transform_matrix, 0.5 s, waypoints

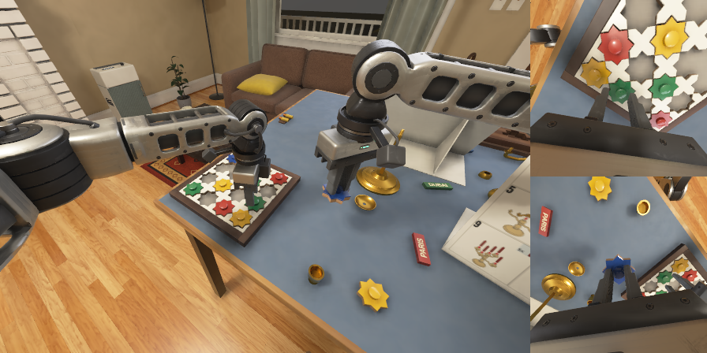R 376 -210 161, 0 0 -100, -18 98 0, 20. L 474 -46 59, 0 0 -100, 94 -34 0, 34. Base. Camera 122 -16 444, 73 -13 -67, -18 -98 0
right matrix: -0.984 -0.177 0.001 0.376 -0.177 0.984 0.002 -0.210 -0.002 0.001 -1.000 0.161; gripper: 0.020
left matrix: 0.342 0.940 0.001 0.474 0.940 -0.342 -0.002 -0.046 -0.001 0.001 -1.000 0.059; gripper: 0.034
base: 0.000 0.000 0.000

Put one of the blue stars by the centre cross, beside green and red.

right matrix: -0.984 -0.177 0.004 0.440 -0.177 0.984 0.002 -0.122 -0.004 0.001 -1.000 0.133; gripper: 0.000
left matrix: 0.342 0.940 0.001 0.432 0.940 -0.342 -0.001 0.052 -0.001 0.001 -1.000 0.092
